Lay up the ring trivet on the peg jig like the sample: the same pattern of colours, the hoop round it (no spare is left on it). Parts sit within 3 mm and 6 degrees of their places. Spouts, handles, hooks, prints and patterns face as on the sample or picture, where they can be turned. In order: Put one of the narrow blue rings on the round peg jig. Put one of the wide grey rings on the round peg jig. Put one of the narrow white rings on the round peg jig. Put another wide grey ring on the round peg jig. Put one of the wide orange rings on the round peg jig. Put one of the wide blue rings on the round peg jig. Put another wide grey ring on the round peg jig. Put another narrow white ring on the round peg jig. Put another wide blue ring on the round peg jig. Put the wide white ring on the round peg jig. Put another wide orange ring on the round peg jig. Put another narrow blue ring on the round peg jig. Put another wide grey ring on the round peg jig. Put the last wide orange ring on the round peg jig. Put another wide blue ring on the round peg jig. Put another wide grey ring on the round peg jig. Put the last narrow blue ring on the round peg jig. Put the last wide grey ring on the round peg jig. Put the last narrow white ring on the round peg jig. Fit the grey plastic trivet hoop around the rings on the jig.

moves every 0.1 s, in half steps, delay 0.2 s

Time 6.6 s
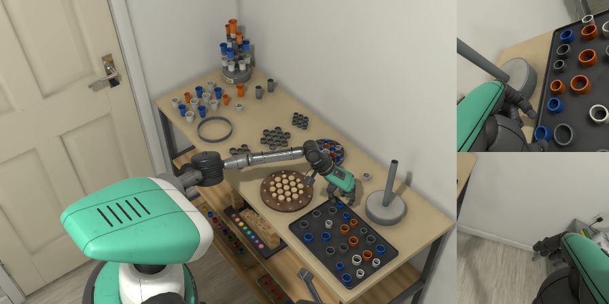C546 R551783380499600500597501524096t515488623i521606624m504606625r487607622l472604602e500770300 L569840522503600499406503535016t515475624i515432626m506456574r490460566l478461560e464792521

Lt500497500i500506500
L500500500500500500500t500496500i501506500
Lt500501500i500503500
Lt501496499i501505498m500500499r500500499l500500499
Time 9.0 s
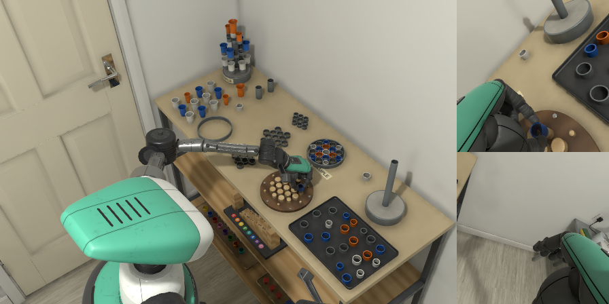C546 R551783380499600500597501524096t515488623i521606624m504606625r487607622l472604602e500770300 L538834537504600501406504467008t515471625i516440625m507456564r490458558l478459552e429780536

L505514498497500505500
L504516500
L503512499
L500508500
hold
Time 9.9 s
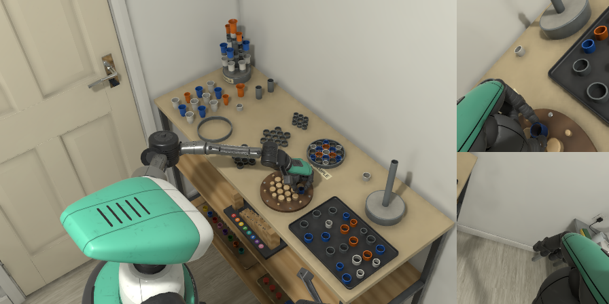C546 R551783380499600500597501524096t515488623i521606624m504606625r487607622l472604602e500770300 L539837537502600500406502467008t515471625i516440625m507456564r490458558l478459552e431782535

hold
hold
L497498501
hold
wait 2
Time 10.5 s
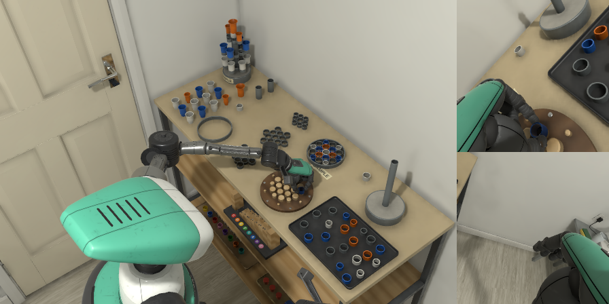C546 R551783380499600500597501524096t515488623i521606624m504606625r487607622l472604602e500770300 L539837537502600500406502467008t515471625i516440625m507456564r490458558l478459552e431782535

L500500500t500496499i500503499
L500502500t500501500i500501500
Li500499500
Lt500502500i500499500
Lt500502500i500498500
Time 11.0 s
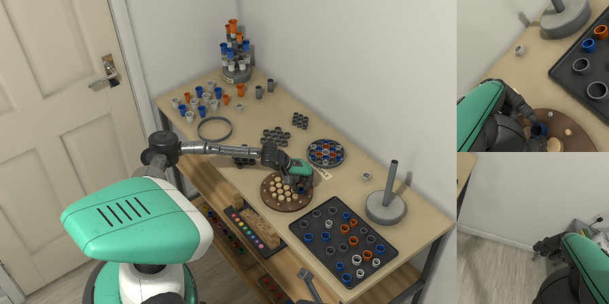C546 R551783380499600500597501524096t515488623i521606624m504606625r487607622l472604602e500770300 L539837537502600500406502467010t515473625i515439626m507456564r490458558l478459552e431782535

Lt500503500i500497500
L500494500t500507500i499490500m500501503r500500502l500501502
L501486498t500508500i499488500m500503504l501502503
L508476493t500505500i500491500m500500507r500501506l501502503
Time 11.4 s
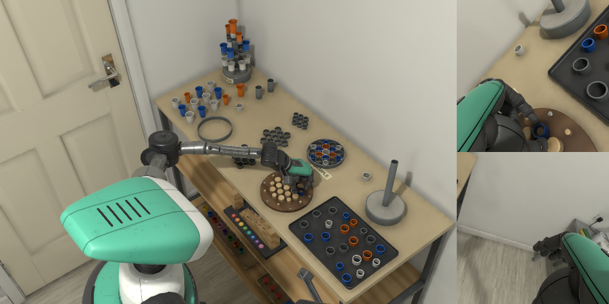C546 R551783380499600500597501524096t515488623i521606624m504606625r487607622l472604602e500770300 L539837537502600500406502467016t515476625i515434626m507456565r490459558l478459553e431782535

L520472483m500500506l501502503
L540478464m500499505r500501505l501501503e542518492
L559486449503500499500r500500502l500500502e562530484
L573496438m500499502r500500502e575538475
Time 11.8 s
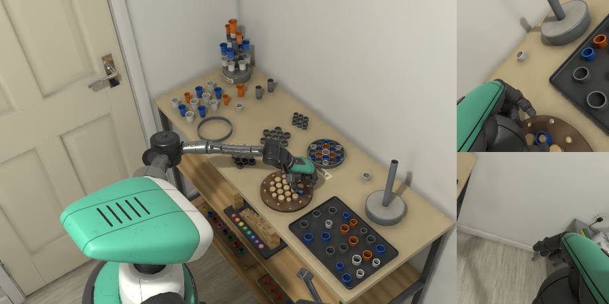C546 R551783380499600500597501524096t515488623i521606624m504606625r487607622l472604602e500770300 L543832533502600500406502467025t515481625i515425626m507457572r490460564l479462557e435783535

L574502436501500498500l500500501
L567510441l500500501
L552518452501500498500l500500501
L535522470l500499501
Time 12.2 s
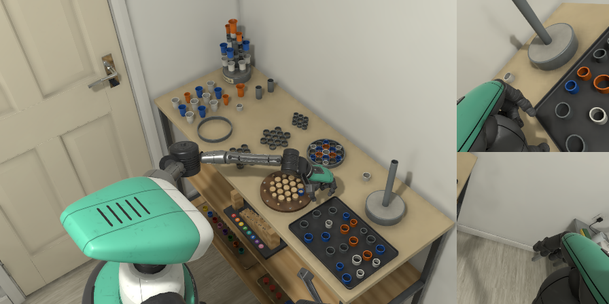C546 R551783380499600500597501524096t515488623i521606624m504606625r487607622l472604602e500770300 L558833521502600500406502467026t515481625i515425626m507456574r490460566l479462558e450791529

L517524484
hold
L501506498501500498500
hold
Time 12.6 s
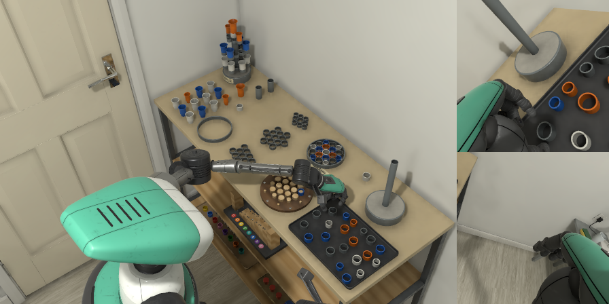C546 R551783380499600500597501524096t515488623i521606624m504606625r487607622l472604602e500770300 L562837516502600501406503467026t515481625i515425626m507456574r490460566l478461559e455794525

hold
L500512500t500496500i499504500
L501522498t500494500i499506500
L501524498t500494500i500506500
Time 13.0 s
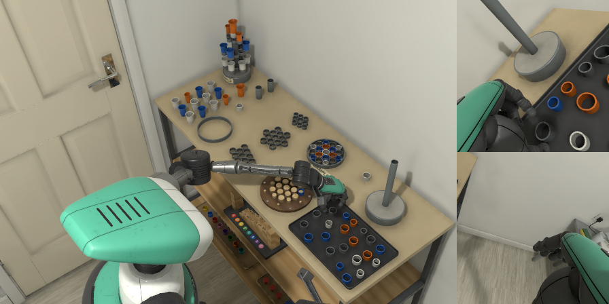C546 R551783379499600500597501524096t515488623i521606624m504606625r487607622l472604602e500770300 L563838516503600501406503467024t515481625i515426626m507456574r490460566l478461559e455794525

L500514500t500495500i500507500
L499506502t500495500i500507500
Lt500495500i500507500
L500500500t500499499i500503499
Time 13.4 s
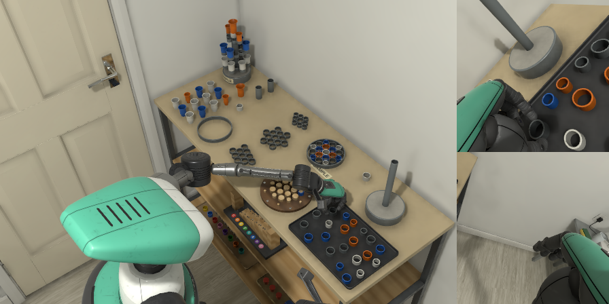C546 R551783380499600500597501524096t515488623i521606624m504606625r487607622l472604602e500770300 L563842516503600501406503467014t515474625i515434626m507456574r490460566l478461559e455795525

Lt500494498i501507498m500500499r500500499l500500499
Lt501492497i502508497m500500497r500500497l501500497
L500498500t501491498i501507498
L500488500i501507498m500500497r500500497l501499497
L498478499m500500497r500500497l500500498
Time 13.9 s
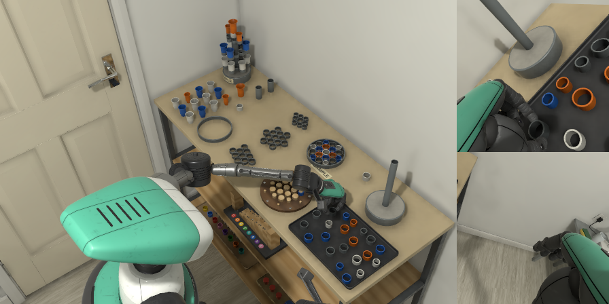C546 R551783380499600500597501524096t515488623i521606624m504606625r487607622l472604602e500770300 L563842516503600501406503467012t515473624i516436625m507456572r490460564l479461558e455795524

L497466501m500500497r500500497l500500498
L495458506m500500497r500500497l500500498
L480456522
L462462541m500500497r500499498l500499498
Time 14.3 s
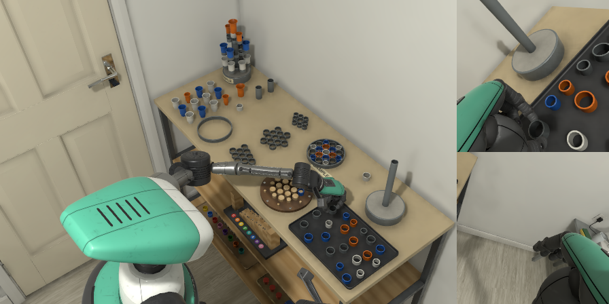C546 R551783380499600500597501524096t515488623i521606624m504606625r487607622l472604602e500770300 L563837516503600501406504467012t515473624i515436625m507456569r490460561l479460555e455793526

L448474559
L440488568
L438498572m500499498r499499499
L438502567e434458525
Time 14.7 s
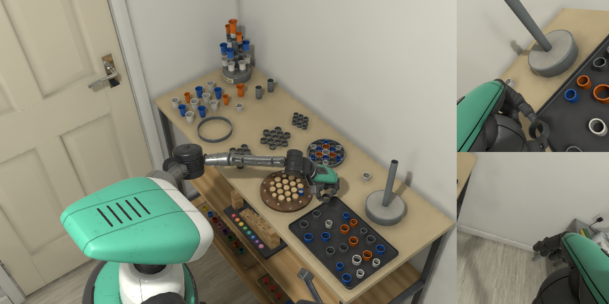C546 R551783380499600500597501524096t515488623i521606624m504606625r487607622l472604602e500770300 L555830525503600502406504467012t515473624i515436625m507456566r490459558l478459553e444788531

L445504562
L452508552
L465510539
L480512523499498502500
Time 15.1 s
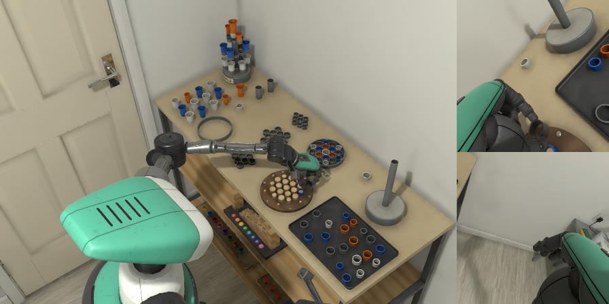C546 R551783380499600500597501524096t515488623i521606624m504606625r487607622l472604602e500770300 L543831539503600502406504467013t515473624i515436625m507455564r490458558l478459552e432781535

L490508511
hold
L500500500
hold
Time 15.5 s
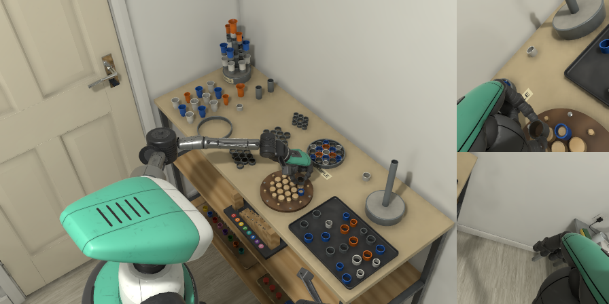C546 R551783380499600500597501524096t515488623i521606624m504606625r487607622l472604602e500770300 L539833543503600501406503466013t515473624i515436625m507455564r490458558l478459552e430779536

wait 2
L500508500
L500516500
L500520500
L502516501
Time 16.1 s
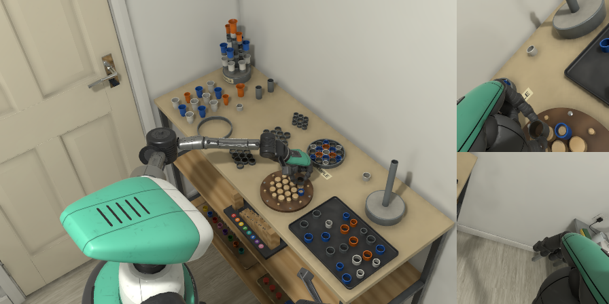C546 R551783380499600500597501524096t515488623i521606624m504606625r487607622l472604602e500770300 L539834543503600501406503466013t515473624i515436625m507455564r490458558l478459552e430780536

L500512500
L500508500
hold
hold
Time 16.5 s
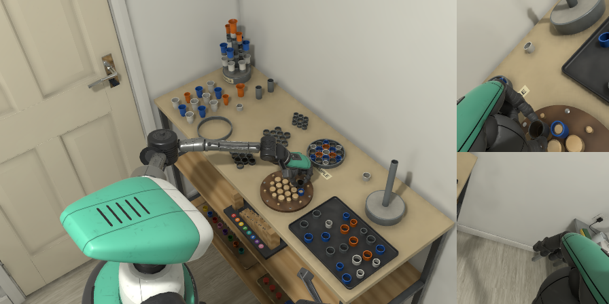C546 R551783380499600500597501524096t515488623i521606624m504606625r487607622l472604602e500770300 L539837543503600501406503466013t515473624i515436625m507455564r490458558l478459552e430781536

hold
L498500499t500496499i500504499
L498502499t500499500i500501500
Lt500501500i500499500
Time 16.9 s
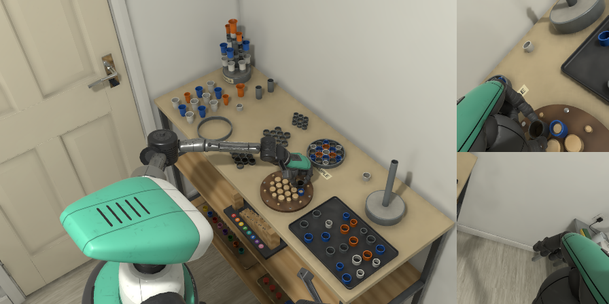C546 R551783380499600500597501524096t515488623i521606624m504606625r487607622l472604602e500770300 L539837543503600501406503466013t515473624i515436625m507455564r490458558l478459552e430781536

Lt500502500i500498500
Lt500503500i500498500
L500498500t500503500i500498500
L500494500t500506500i500495500m500500502r500500502l500500502
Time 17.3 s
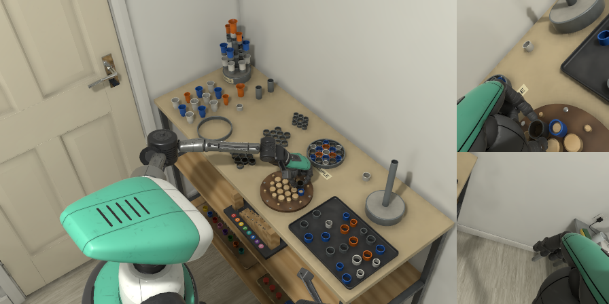C546 R551783380499600500597501524096t515488623i521606624m504606625r487607622l472604602e500770300 L539837543503600501406503466016t515475624i515433626m507455564r490458558l478459552e430781536

L501486498m499500506
L506476487t500501500r500501506l501501505
L513472473m500500506l501501504
L526478448m500500502r500501505l501501504
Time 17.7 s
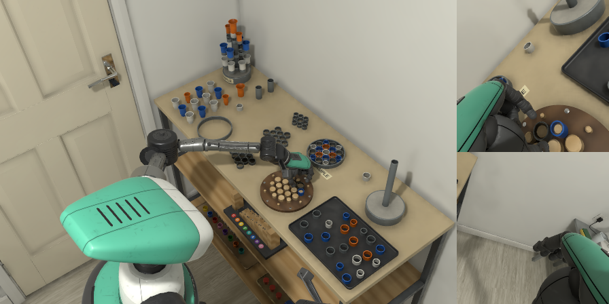C546 R551783380499600500597501524096t515488623i521606624m504606625r487607622l472604602e500770300 L539835543503600501406503466023t515480624i515428626m506455569r490459561l478460555e430780536

L534486427m500500502r500500502l500500502
L542494411501502498500m500500502r500500502
L546496407l500500501
L545500404
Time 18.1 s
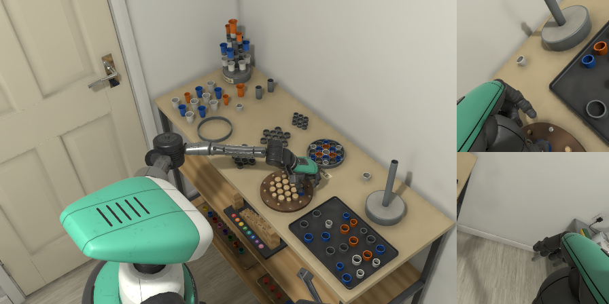C546 R551783380499600500597501524096t515488623i521606624m504606625r487607622l472604602e500770300 L546832529503600501406503467022t515478624i515428626m506455572r490460565l478460559e437785534

L544502406m500501501e562530473
L540510415e558526473
L534516430m500501501
L520524454
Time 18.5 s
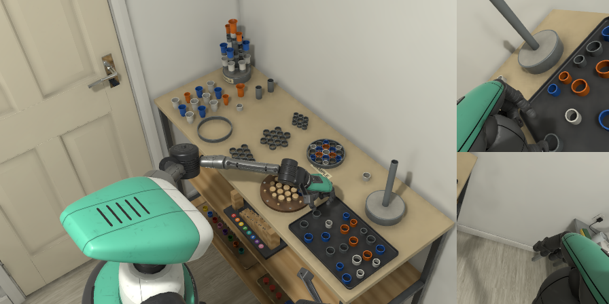C546 R551783380499600500597501524096t515488623i521606624m504606625r487607622l472604602e500770300 L555833510504600501406504467021t515478624i515428626m506456574r490460566l478461560e449792528

L511522477
L502516492
hold
hold
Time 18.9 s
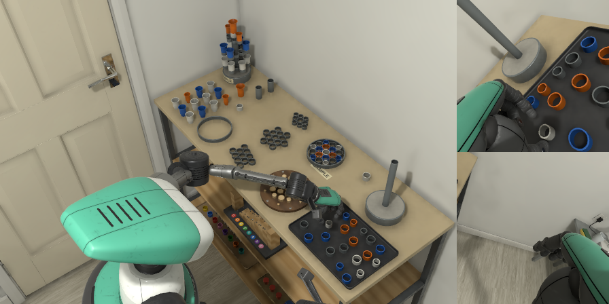C546 R551783380499600500597501524096t515488623i521606624m504606625r487607622l472604602e500770300 L558837504503600501406504467021t515478624i515428626m507457574r490460566l478461560e453795525

hold
L503510499t500496500i500506500
L503522499
L501524498t500496500i500506500
L500514500t500496500i500506500
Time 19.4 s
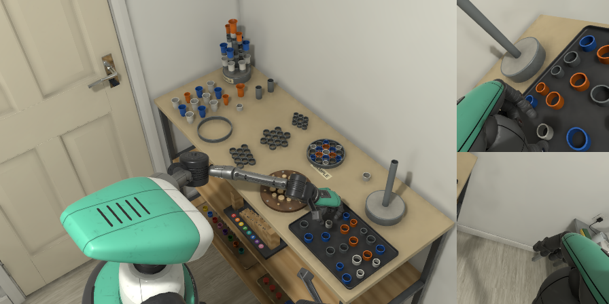C546 R551783379499600500597501524096t515488623i521606624m504606625r487607622l472604602e500770300 L558839504503600501406504467018t515476624i515431626m507457574r490460566l478461560e453796525

L500504500i500506500
Lt500496500i501507499
L500500500t500496500i501507500
Lt500498500i501504499
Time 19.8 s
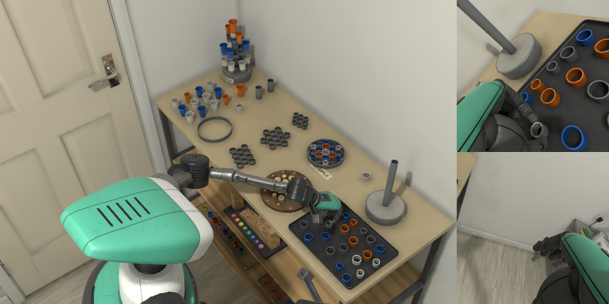C546 R551783380499600500597501524096t515488623i521606624m504606625r487607622l472604602e500770300 L558841503503600501406504467010t515472624i515438626m507457574r490460566l478461560e453797524

Lt500493498i501507497m500500497r500500497l501500498
L500498500i501507497
L500490500t501490498i501508498m500500497r500500497l501500497
L498476499m500500497r500500497
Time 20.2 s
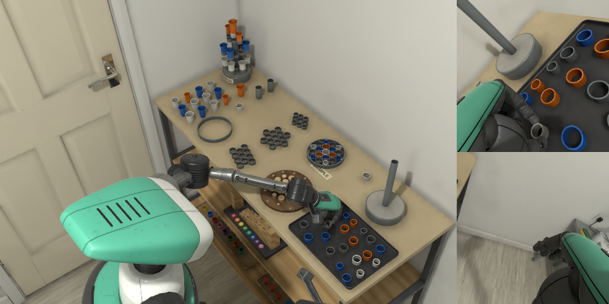C546 R551783379499600500597501524096t515488623i521606624m504606625r487607622l472604602e500770300 L558842503503600501406504467009t515472624i516440625m507457573r490460565l479461559e453797524

L496462503t501491498m500500497l500500498
L496456509t501492498i501509497m500500497r500500497l500500498
L486458533
L473464560m500500497r500499497l500499498
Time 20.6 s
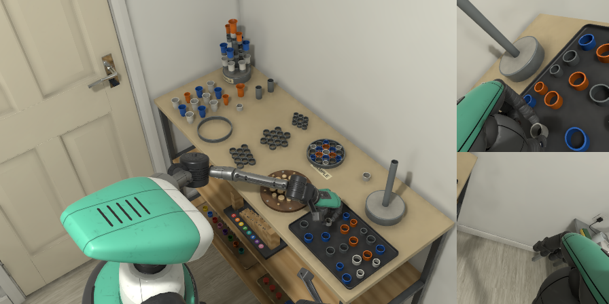C546 R551783379499600500597501524096t515488623i521606624m504606625r487607622l472604602e500770300 L558836504504600501406504467008t515471624i516440626m507456569r490460562l479460556e453795525

L463478580
L460492590
L459498593i501508498m500499498r500499499l500499499
L459500593e446458524
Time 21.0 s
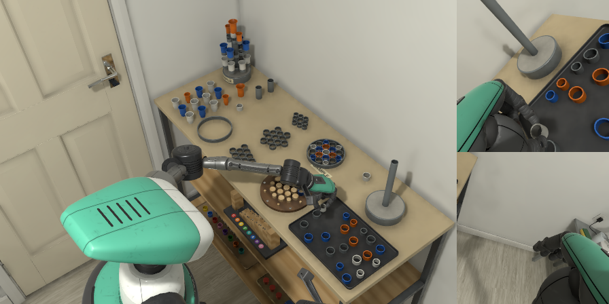C546 R551783380499600500597501524096t515488623i521606624m504606625r487607622l472604602e500770300 L552830516504600502406504467008t515472624i516441626m507456566r490459559l478460553e444789531

L459500593
L459502591
L463506584
L469508572498500499500
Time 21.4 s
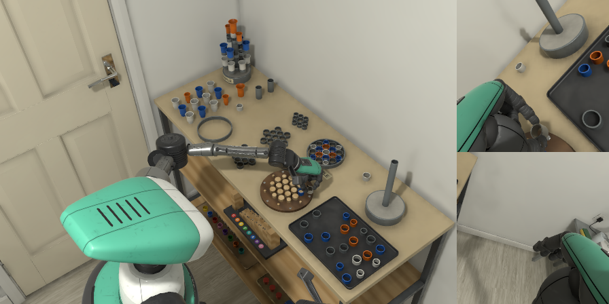C546 R551783379499600500597501524096t515488623i521606624m504606625r487607622l472604602e500770300 L544830536504600502406504467009t515471624i515440626m507455564r490458558l478459553e433781535

L478510549
L486512529
L494508513
hold
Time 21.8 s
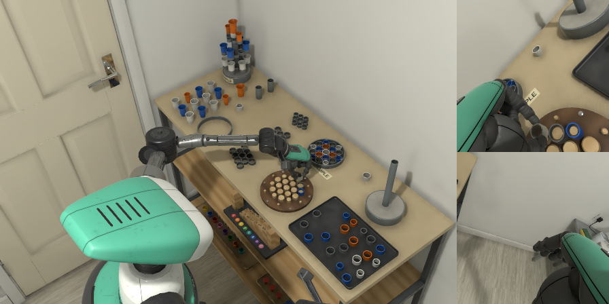C546 R551783380499600500597501524096t515488623i521606624m504606625r487607622l472604602e500770300 L538832549504600501406504467009t515471624i515440626m507455564r490458558l478459553e429778536

hold
hold
L501508498
L503518499
L503520499
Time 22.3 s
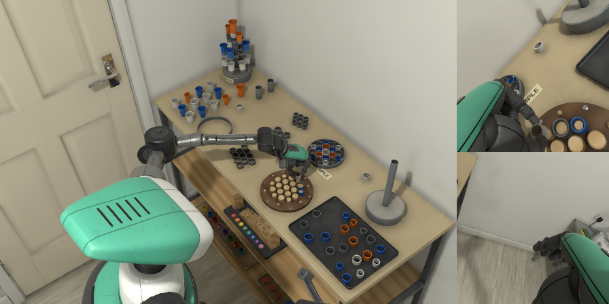C546 R551783380499600500597501524096t515488623i521606624m504606625r487607622l472604602e500770300 L538833550504600501406504467009t515471624i515440626m507455564r490458558l478459553e429778536

L503516499
L500512500
hold
L499502502
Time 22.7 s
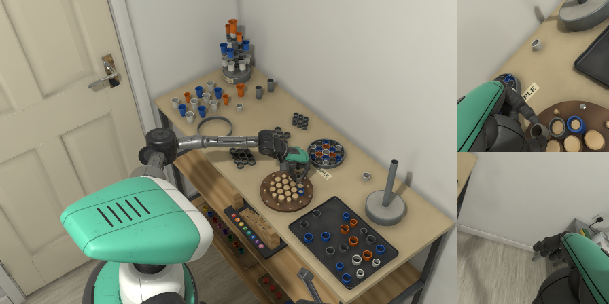C546 R551783380499600500597501524096t515488623i521606624m504606625r487607622l472604602e500770300 L538836550504600501406504467009t515471624i515440626m507455564r490458558l478459553e429780536

hold
L500500500
hold
Lt501494498i501506498
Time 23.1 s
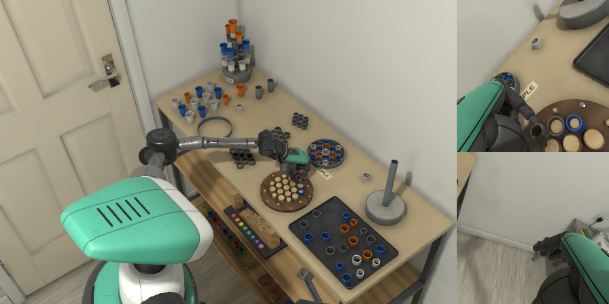C546 R551783380499600500597501524096t515488623i521606624m504606625r487607622l472604602e500770300 L538837550504600501406504467009t515471624i515440626m507455564r490458558l478459553e429780536

L500500500t500498500i500502500
L500502500t500501500i500499500
Lt500501500i500499500
Lt500502500i500498500
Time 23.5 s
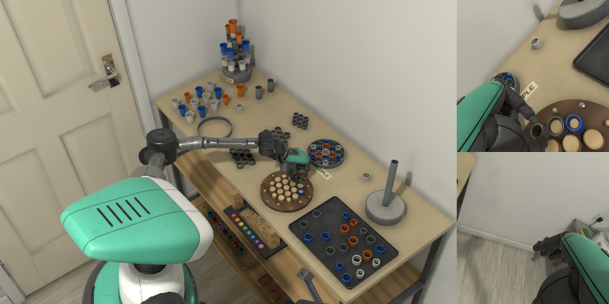C546 R551783380499600500597501524096t515488623i521606624m504606625r487607622l472604602e500770300 L538837550504600501406504467010t515472625i515439626m507455564r490458558l478459553e429780536

Lt500503500i500498500
Lt500506500i499493499m500500502r500500501l500501501
L498494499t500513500i500488499m500501505r500501504l500500502
L499486497t500514500i500489500m500500504r500501504l501502505
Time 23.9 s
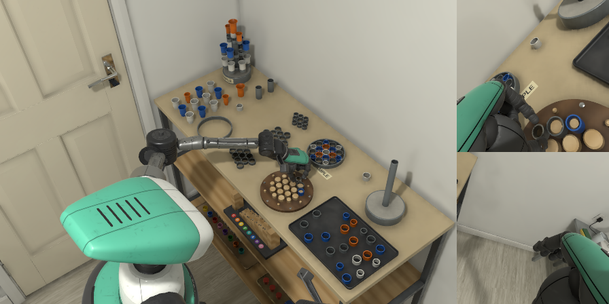C546 R551783379499600500597501524096t515488623i521606624m504606625r487607622l472604602e500770300 L538837550504600501406504467014t515475624i515436626m507455565r490458558l478459553e429780536

L505476485t500508500i500493500m499499504r500500504
L511472468t500499500m499501505r500499503l500500502
L520478436t500495500m500501505r500500502l500500502
L528486411t500495500r500500502
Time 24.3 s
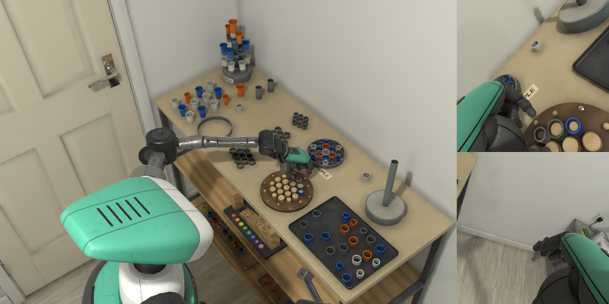C546 R551783380499600500597501524096t515488623i521606624m504606625r487607622l472604602e500770300 L539834547504600501406504467031t515486624i515425626m506456571r490459563l479460557e430780536

L532494393
L533500392502498501500r500501501l500500501
L531510401r500501501
L526516415e542530483
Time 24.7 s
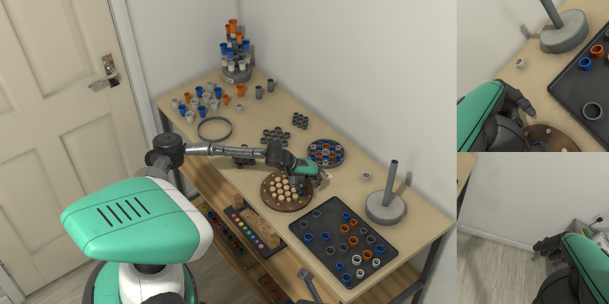C546 R551783380499600500597501524096t515488623i521606624m504606625r487607622l472604602e500770300 L545832527504600501406504467026t515481624i515425625m507456574r490459565l478461559e437786534

L517522444
L508524470
L503516490
hold
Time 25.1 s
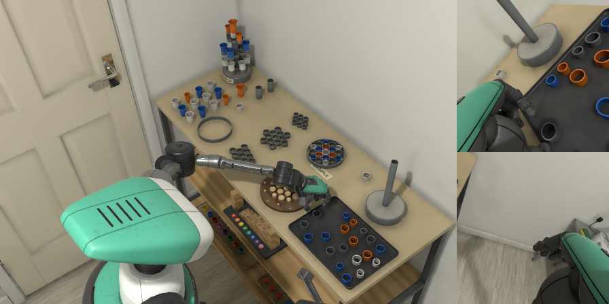C546 R551783379499600500597501524096t515488623i521606624m504606625r487607622l472604602e500770301 L549836514503600502406504466026t515481624i515425625m507456574r490460566l478461559e443791531

L500500500
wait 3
L500510500t500495500i500505500
L500520500
L501522498t500495500i500505500
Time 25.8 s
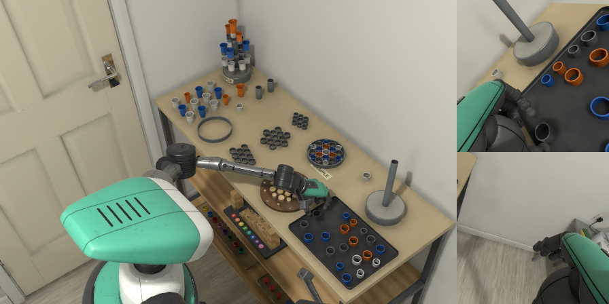C546 R551783380499600500597501524096t515488623i521606624m504606625r487607622l472604602e500770300 L549837514504600502406504466026t515481624i515425625m507456574r490460566l478461559e443791530

L501514498t500496500i500505500
L500508500t500496500i500505500
Lt500496500i500505500
Lt499495500i500506500
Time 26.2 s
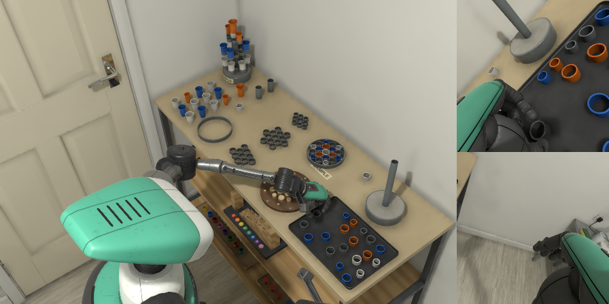C546 R551783380499600500597501524096t515488623i521606624m504606625r487607622l472604602e500770300 L550841514504600502406504466016t516475625i515432626m507456574r490460566l478461559e443793530

Lt499495500i500506500
Lt500496499i500504499
L500498500t501493498i501507498m500500497r500500497l501500498
L500490500
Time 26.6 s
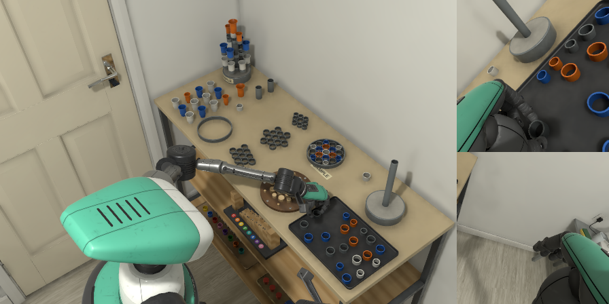C546 R551783379499600500597501524096t515488623i521606624m504606625r487607622l472604602e500770300 L550841514504600502406504466012t515473625i515435626m507456574r490460566l478461559e443793530

L500480500t501490498i501509498m500500497r500500497l501500497
L498468499m500500497r500500497
L496460504m500500497r500500497l500500498
L482456522499500502500i502510497m500500497r500500497l500500498
